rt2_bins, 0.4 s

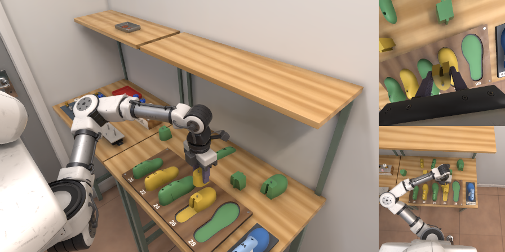R 637 -47 111, 1 1 -100, -10 -99 -1, 41. Base. Camera 228 -512 765, 51 63 -59, 75 -66 -6

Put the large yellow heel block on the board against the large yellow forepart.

0 64 115 109 127 128 136 173 128 128 128
